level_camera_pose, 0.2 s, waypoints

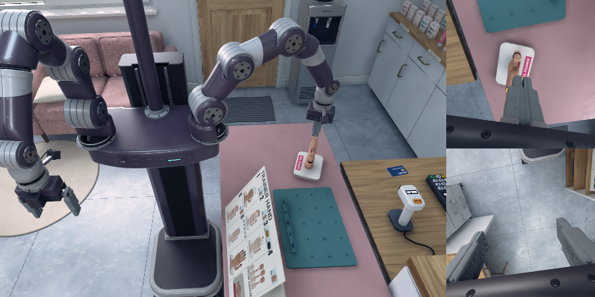R -471 695 473, 0 100 0, 100 0 4, 94. L 347 821 910, -1 100 -1, -95 0 32, 1. Base. Camera 1105, -2 70 71, 100 3 0
R382674368500600500600500504094 L587705478499600499405500532001 B500500500

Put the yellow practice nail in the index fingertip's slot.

L590705485500600499406500533000
